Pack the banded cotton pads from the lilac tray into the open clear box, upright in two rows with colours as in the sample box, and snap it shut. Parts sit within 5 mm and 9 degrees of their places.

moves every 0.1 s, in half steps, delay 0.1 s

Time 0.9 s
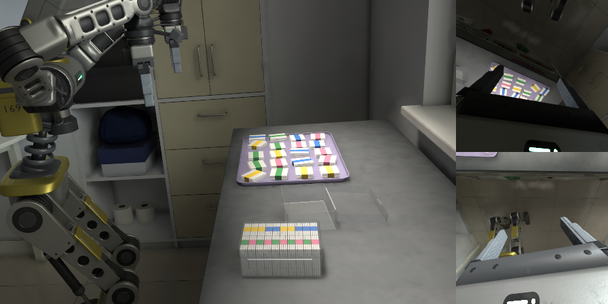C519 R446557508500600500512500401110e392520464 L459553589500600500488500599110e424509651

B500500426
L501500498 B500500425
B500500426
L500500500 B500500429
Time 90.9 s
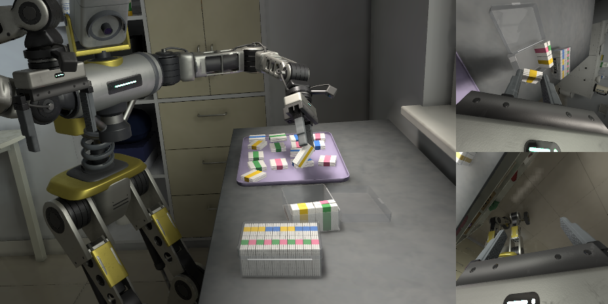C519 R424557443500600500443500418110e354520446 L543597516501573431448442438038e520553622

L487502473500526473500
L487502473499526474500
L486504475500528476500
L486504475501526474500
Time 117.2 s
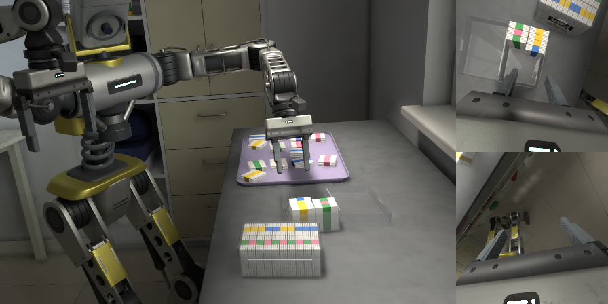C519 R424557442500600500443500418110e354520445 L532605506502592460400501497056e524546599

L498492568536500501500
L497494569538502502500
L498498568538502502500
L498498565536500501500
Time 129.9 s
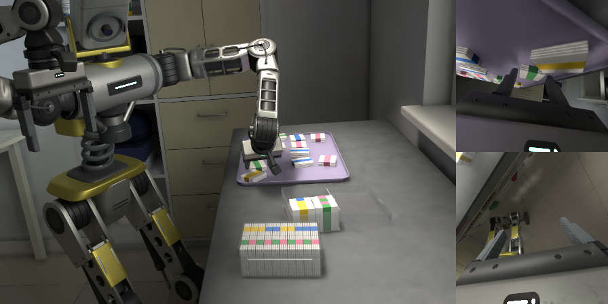C519 R424557442500600500443500418110e354520446 L514627571490570570401500486052e524549592

L500504500
hold
hold
L500500500500500500485
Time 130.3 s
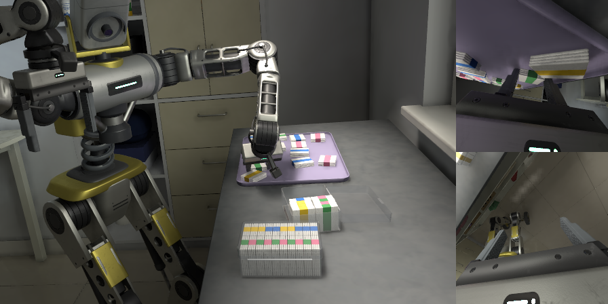C519 R424557442500600500443500418110e354520446 L514628571490571570401500486052e524549592

hold
L500500500
hold
hold
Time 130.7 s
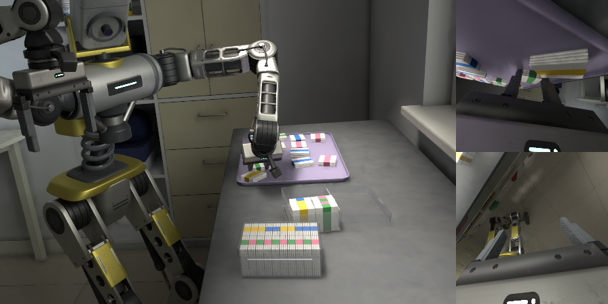C519 R424557442500600500443500418110e354520446 L514628571490570570401500486038e524549592

hold
L500488500
L501472498498500499500
L503446492493500500500
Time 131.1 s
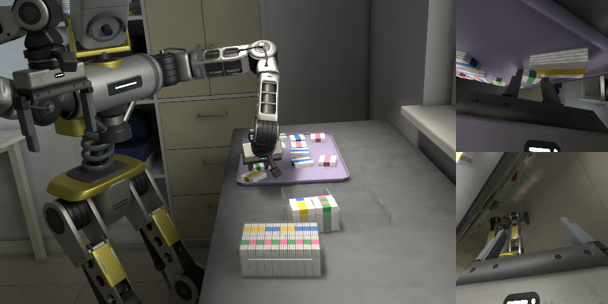C519 R424557442500600500443500418110e354520446 L514627571490570570401500486038e524548592

L507428483488500499500
L516426467480500498500
L523434455470502498500
L526442447465502497500
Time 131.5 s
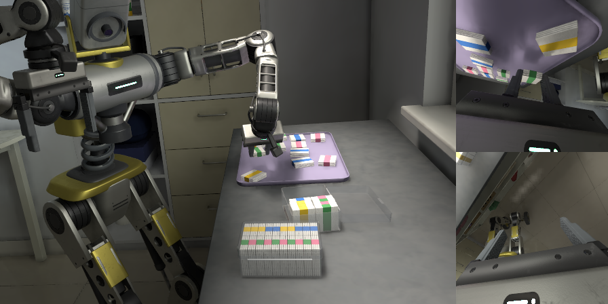C519 R424557442500600500443500418110e354520446 L517612566492579560401500486038e523538599

L524448446464502496500
L525456444464502496500e494476523
L527464445462502498500e494482518
L527474445462502498500
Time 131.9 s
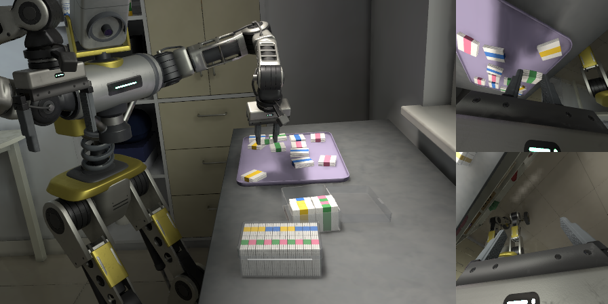C519 R424557442500600500443500418110e354520446 L522601553495593536401499488038e522533605

L527480445464502496500
L525486444464502496500
L524492446465502497500
L525496449465500497500
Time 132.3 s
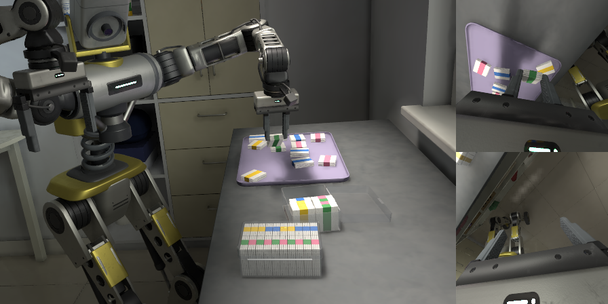C519 R424557442500600500443500418110e354520446 L527597543497599512400498490038e521534607

L525500449465500497500
L525502449465502497500
L526504447464502496500
L527504445462502495500
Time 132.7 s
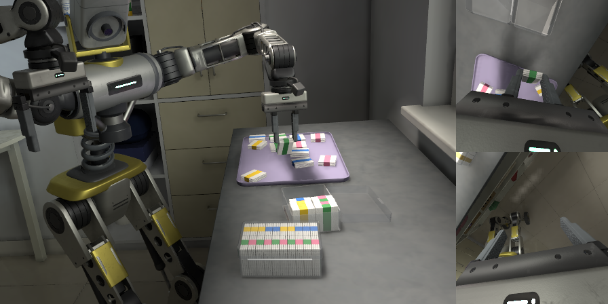C519 R424557442500600500443500418110e354520446 L533597530499598483400498492038e522538611

L525506444462502498500
L524508446462502498500
L526508447464502496500e502524504
L527508445464502496500e502520501
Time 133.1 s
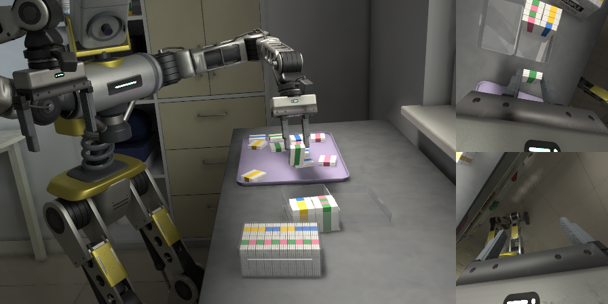C519 R424557442500600500443500418110e354520446 L539598518501590456400498494038e522544612

L524508446464502496500e502526501
L522508452465500497500
L519508460470500498500
L513506472481500499500
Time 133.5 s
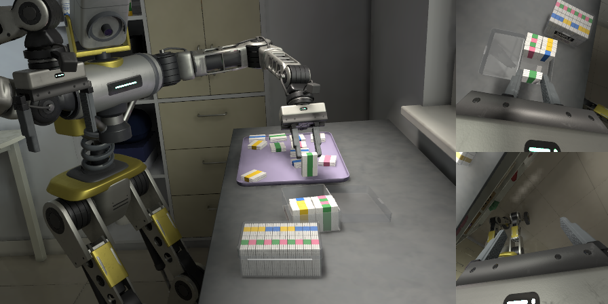C519 R424557442500600500443500418110e354520446 L544600507503575434400499495038e523550612

L505502486491500499500
hold
hold
hold
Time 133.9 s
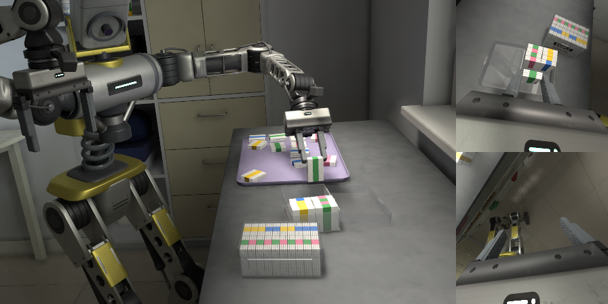C519 R424557442500600500443500418110e354520446 L545600504503570429400500495038e523552611

hold
L500506490
L499512477
L500522463503502500500
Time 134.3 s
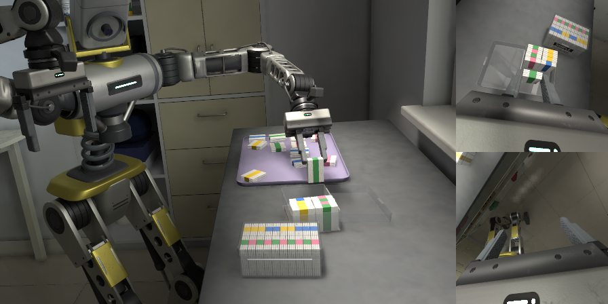C519 R424557443500600500443500418110e354520446 L545601501503571429400500495038e523552609

L501530454
L500538458
L499544467
L500546476
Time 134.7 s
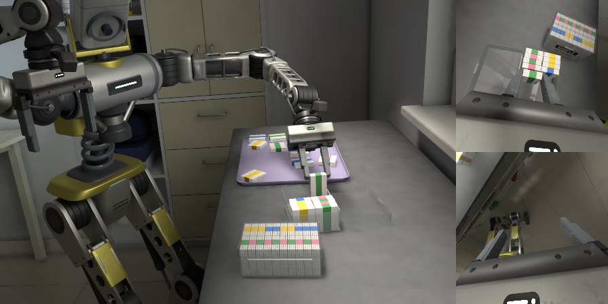C519 R424557442500600500443500418110e354520446 L545610493503571430400500496038e524556599

L502542480
L501528486
L500514490
L501506496
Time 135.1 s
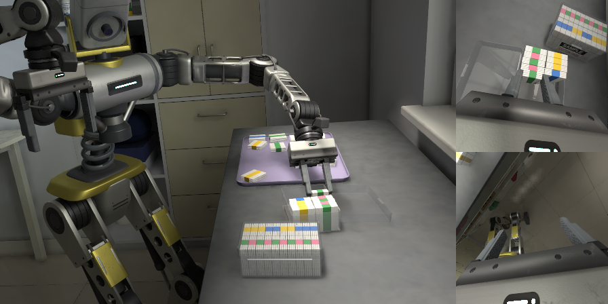C519 R424557442500600500443500418110e354520446 L545616489503571430400500496038e524559595

hold
hold
hold
L500500500500500500520
hold
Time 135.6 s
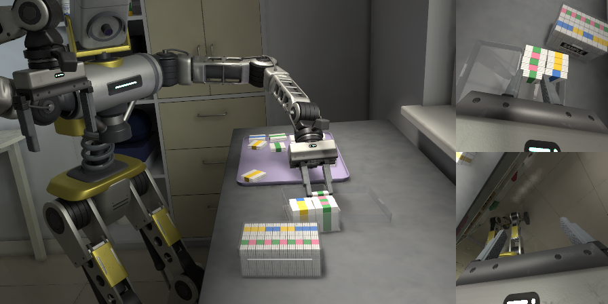C519 R424557442500600500443500418110e354520446 L546616489503571430400500496046e524560595

hold
hold
L500494500
L500482500
L500468510504504498500
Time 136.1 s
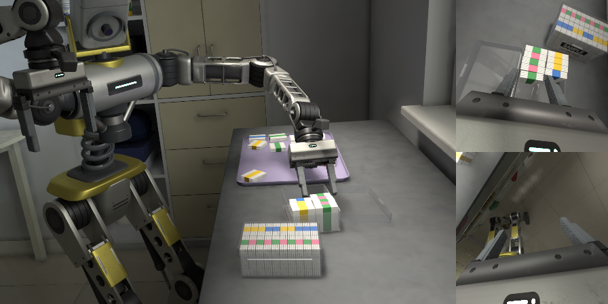C519 R424557442500600500443500418110e354520446 L545615489503571430400500496058e524559595

L500458524510508493500
L499462536515514486500
L499478546520518482500
L499488553523520482500
